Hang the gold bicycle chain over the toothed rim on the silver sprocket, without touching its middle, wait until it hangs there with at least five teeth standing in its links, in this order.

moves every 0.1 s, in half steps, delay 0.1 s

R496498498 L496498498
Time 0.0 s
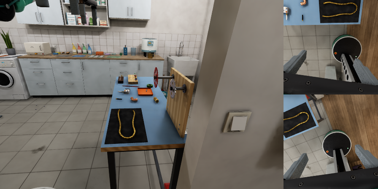C524 R453489346500600500492500400110e434456257 L438492439500600500492500400110e365435497

L498498499500498500500
L502502505498494499500
L507510517496484498500
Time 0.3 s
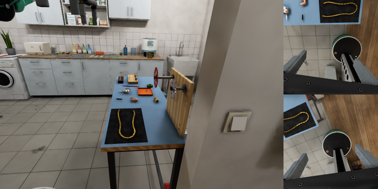C524 R453489346500600500492500400110e434456257 L438492439500600500492500400110e365435497

L512518530496474496500
L519528543494462495500
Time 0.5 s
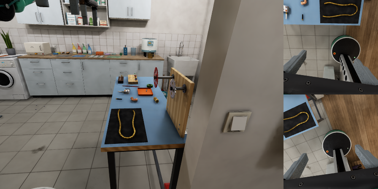C524 R453489345500600500492500400110e434456257 L439493440500600498497498400110e365437498

L523540552491452496500
L528554561490444497500
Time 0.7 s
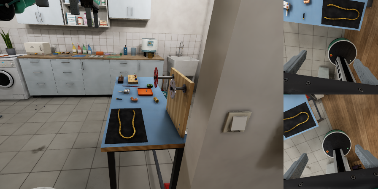C524 R453489346500600500492500400110e434456257 L442497446503600496514495401110e362445502

L531568564489440499500
L531586563488434501500
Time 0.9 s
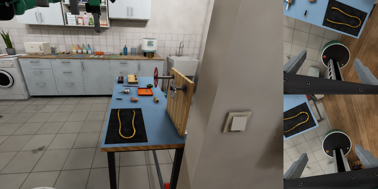C524 R453489346500600500492500400110e434456257 L444502451504600493529492405110e362449503

L531604558487428503500e501596521
L531620551488426505500e510608516
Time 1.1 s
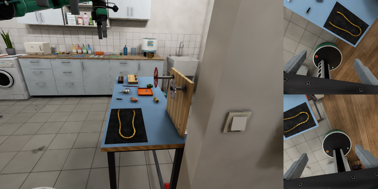C524 R453489346500600500492500400110e434456257 L449513460506599489556488418110e361461507

L531636537489428508500e519616512
L529648519492432512500e530620503
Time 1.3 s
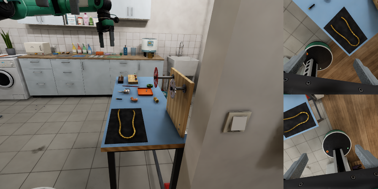C524 R453489346500600500491500400110e434456257 L452523464507599487572486432110e362467507

R497498496 L530654499494434513500e539628493
L529656478497438514500e548620484
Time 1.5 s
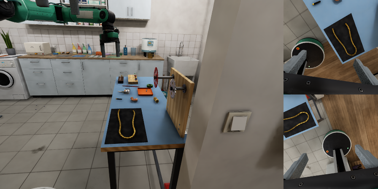C524 R453489346500600500492500400110e434456257 L455539467506599485587487452110e364478508

L529654461500444513500e560612474
L530644444503450513500e565598468
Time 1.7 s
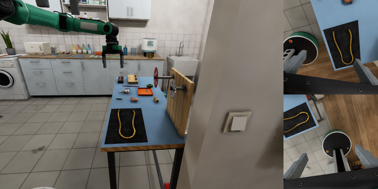C524 R453489346500600500491500400110e434456257 L458556466504599484596492473110e369491506

L528632434505456512500e568586462
L527618428509464509500e571574457
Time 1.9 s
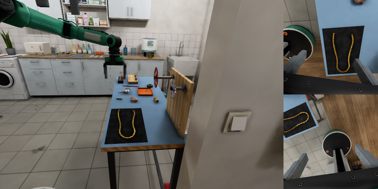C524 R453489346500600500491500400110e434456257 L461571461501599485600497492110e375501503

L525604427511470505500e570562454
L521588430512474504500e565552454
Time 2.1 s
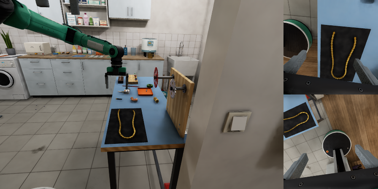C524 R453489346500600500491500400110e434456257 L465587452499599489600502508110e386512496

L519570436511478501500e560542456
L517554444510482498500e553530461
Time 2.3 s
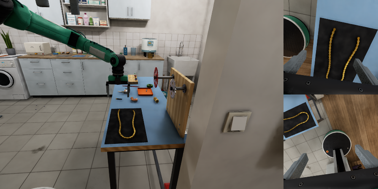C524 R453489346500600500491500400110e434456257 L467596445498600493599503517110e392516492

L515542456510488498500e544522466
L510530467508492497500e534516472
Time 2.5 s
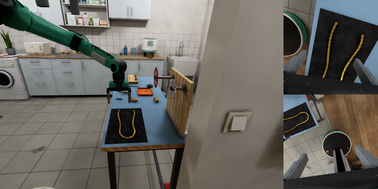C524 R453489346500600500491500400110e434456257 L468601440499600496598502522110e394517490

L505518476505494498500e523512480
L502506487
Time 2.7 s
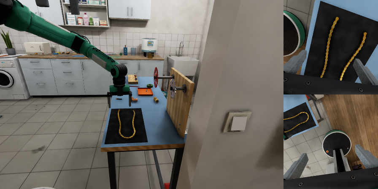C524 R453489346500600500491500400110e434456257 L470604437499600499597501525110e398519487

hold
hold
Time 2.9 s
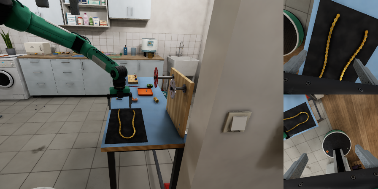C524 R453489346500600500491500400110e434456257 L470606436499600500597501526110e399519486

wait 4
L496496496
hold
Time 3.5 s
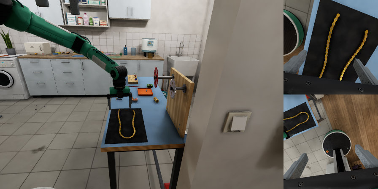C524 R453489346500600500492500400110e434456257 L470606436500600500597500526110e399519486

L496496498
hold
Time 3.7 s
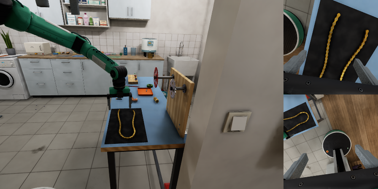C524 R453489346500600500491500400110e434456257 L470605435500600500597500526110e399519486

hold
L493514496501500498460
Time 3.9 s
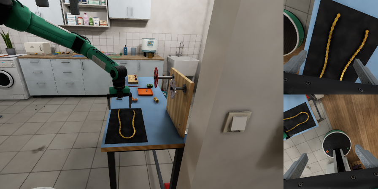C524 R453489346500600500492500400110e434456257 L470605435500600500597500526110e399519487

L491534496501500498460
L489550495500500500460
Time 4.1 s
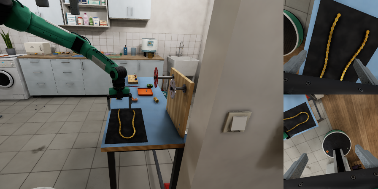C524 R453489346500600500492500400110e434456257 L469609435500600500597500526110e398521486

L491556496
L493552496
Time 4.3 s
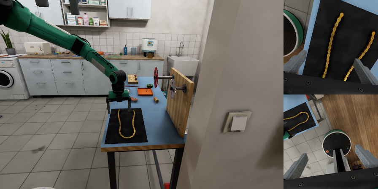C524 R453489346500600500492500400110e434456257 L469613435500600500597500526099e399522485

L496542496500498500460
L498528499501498498462
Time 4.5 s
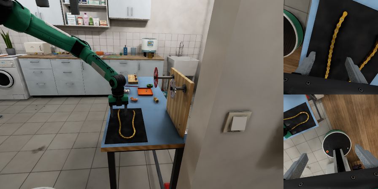C524 R453489346500600500491500400110e434456257 L468620435499600500596501526049e399526483

L496518498
L498508499
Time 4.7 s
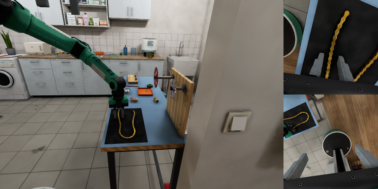C524 R453489346500600500491500400110e434456257 L468622435500600500596500527032e399527482

hold
hold
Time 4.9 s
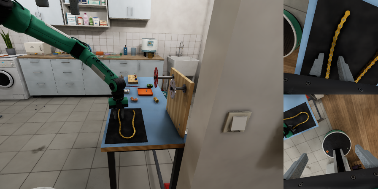C524 R453489346500600500491500400110e434456257 L468623435500600500596500527032e399527482

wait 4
L499496497
hold
hold
hold
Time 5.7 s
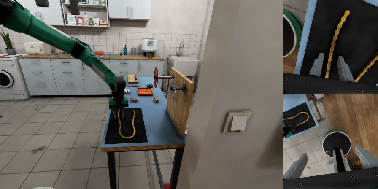C524 R453489346500600500492500400110e434456257 L468623435500600500596500527032e399527482

L498500499500500500488
L498500499500500500468
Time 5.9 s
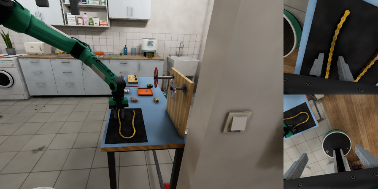C524 R453489346500600500492500400110e434456257 L468623435500600500596500527022e399527482

L496500498
hold
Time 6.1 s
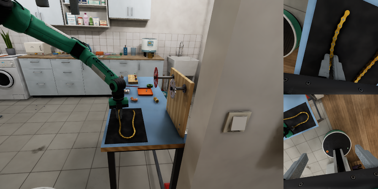C524 R453489346500600500492500400110e434456257 L468623435500600500596500527007e399527482

hold
L498498499
L498492499
L498484499
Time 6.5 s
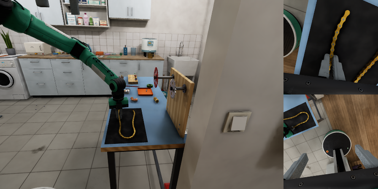C524 R453489346500600500492500400110e434456257 L468623435500600500596500527007e399527482

L501468503e505482507
L503452504
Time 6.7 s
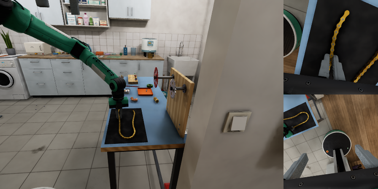C524 R453489346500600500492500400110e434456257 L468622435500600500596500527007e399527482

L507432508500502496500
L511414514500504491500
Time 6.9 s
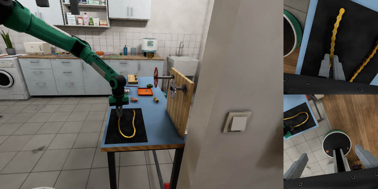C524 R453489346500600500492500400110e434456257 L469617436500600500596500527007e399524484

L519394525502504487500
L523384529503506486500
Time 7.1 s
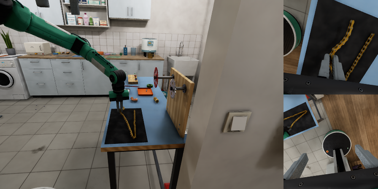C524 R453489346500600500491500400110e434456257 L471606438505600500597496525007e396518489

L531374536503508481500e486442533
L534370539504508479500e481438533
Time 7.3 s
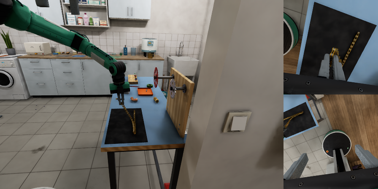C524 R453489346500600500491500400110e434456257 L473597440509600501597491524007e395515491

L537364543504508478500
L537362543505508476500
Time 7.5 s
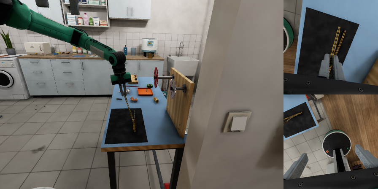C524 R453489346500600500492500400110e434456257 L477584444516599502597484520007e393508494

L537364543506508474500
L536362540505508476500
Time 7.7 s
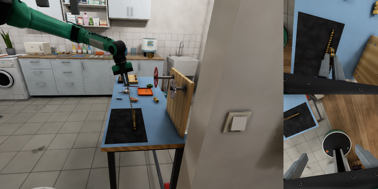C524 R453489346500600500492500400110e434456257 L481570449524597503595476517007e390502497

L531362536504508478500
L528360529504506478500
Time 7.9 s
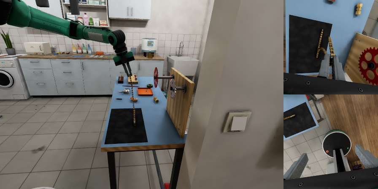C524 R453489346500600500491500400110e434456257 L485556453533594504593467514007e388498500

L521360521505504480500
L513360513504504482500e500468504
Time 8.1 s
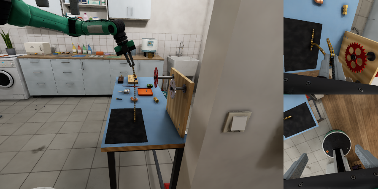C524 R453489346500600500492500400110e434456257 L488542457540592504591460511007e386494501

L505368507504502484500
L501380503503500486500
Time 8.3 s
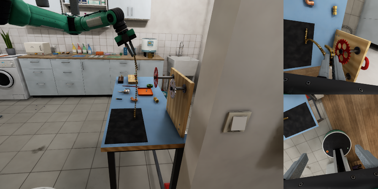C524 R453489346500600500491500400110e434456257 L491524459547588505588453509007e385489502

L498400499501500489500
L498420499500500491500
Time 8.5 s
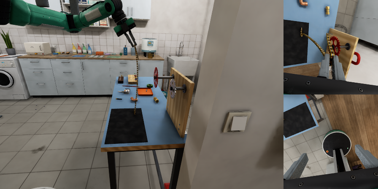C524 R453489346500600500492500400110e434456257 L491512459551586506586449508008e385487502

L498446499
L497466496
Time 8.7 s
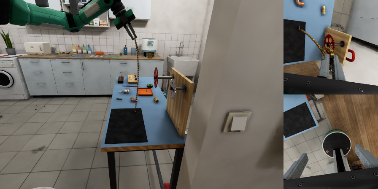C524 R453489346500600500492500400110e434456257 L491506459552585506585447509008e386487502

L497482496501500498500
hold
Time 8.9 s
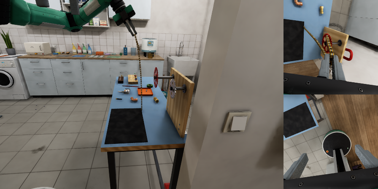C524 R453489346500600500492500400110e434456257 L491503459553585506584447509007e386486502

hold
hold
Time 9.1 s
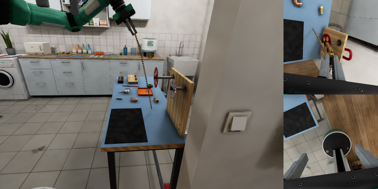C524 R453489346500600500491500400110e434456257 L491502459553584506584446508007e387486502

hold
hold
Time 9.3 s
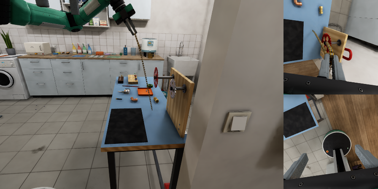C524 R453489346500600500491500400110e434456257 L491502459553584506584446508007e387486502

hold
L496498496
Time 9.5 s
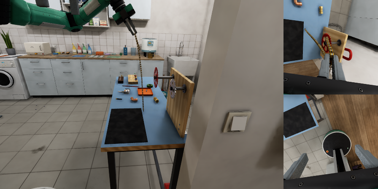C524 R453489346500600500491500400110e434456257 L491502459553584506584446508007e387486502

hold
hold
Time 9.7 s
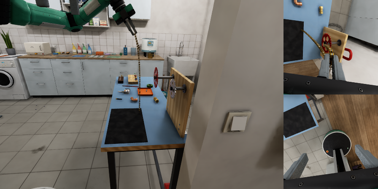C524 R453489346500600500491500400110e434456257 L491502459553585506584447508007e387486502

hold
hold
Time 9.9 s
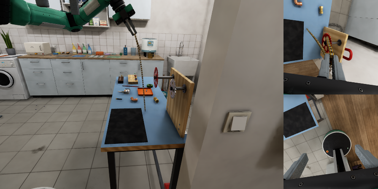C524 R453489346500600500491500400110e434456257 L491503459553584506584446508007e386486502

hold
L496494496503504499500
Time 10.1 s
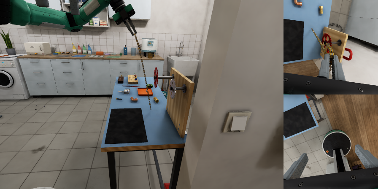C524 R453489346500600500491500400110e434456257 L491503459553584506584446508007e386486502

L497494492505510498500
L499494488509516500500
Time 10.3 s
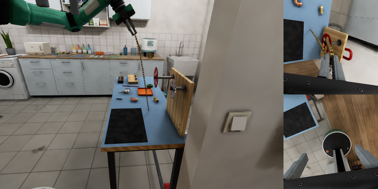C524 R453489346500600500491500400110e434456257 L491502459553584506584446506007e386486502

L504494484513524500500
L506492479520534501500
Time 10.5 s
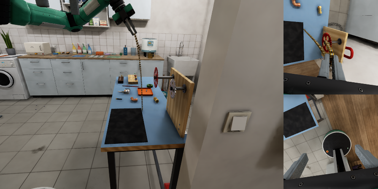C524 R453489346500600500491500400110e434456257 L491502458554584505584446501007e387487502

L509488473524542501500
L514484467530550502500
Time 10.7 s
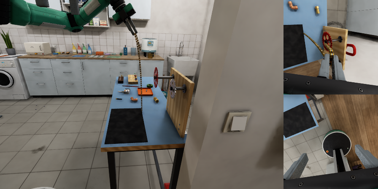C524 R453489346500600500492500400110e433456257 L492502456554584504584447488007e389487501

L520482461535556502500e546498478
L528480453539562502500e556494472
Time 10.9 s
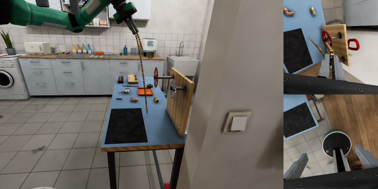C524 R453489346500600500491500400110e434456257 L494500452553584504579452462007e394487498

L534478450544568502500
L540478442548574502500
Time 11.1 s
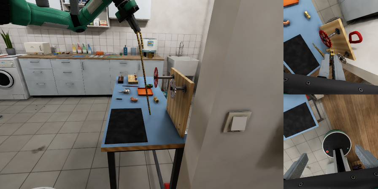C524 R453489346500600500491500400110e433456257 L498499448553585503568460438007e400487495

L546480438553576502500
L550480435553576502500
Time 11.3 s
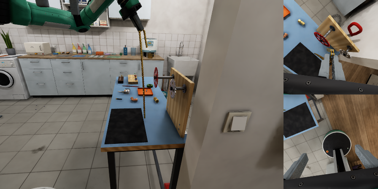C524 R453489346500600500491500400110e434456257 L502497442553584504548473416007e407486491

L553482437552574503500
L558482442552574503500
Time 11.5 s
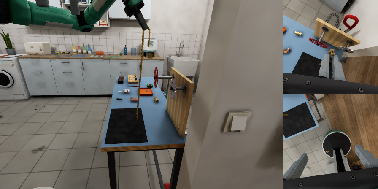C524 R453489346500600500491500400110e434456257 L507496437554584505530486405007e411486488

L560484447552574503500e564476443
L562488452553576506500e556472445
